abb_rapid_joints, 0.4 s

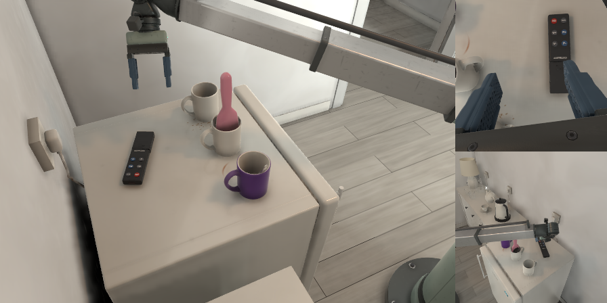R joints 40 102 304 311 34 -112 77, 921 -591 1048, 18 52 -83, 95 -30 1, 70. Camera 1047 181 1563, -28 -65 -71, -92 40 -1
MoveAbsJ [40.3,101.9,304.2,310.9,33.7,-111.7,77.2], vmax, fine, tool0;
g_MoveTo 70.4;

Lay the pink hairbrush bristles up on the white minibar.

MoveAbsJ [39.1,107.5,272.1,278.7,22.8,-114.2,69.6], vmax, fine, tool0;
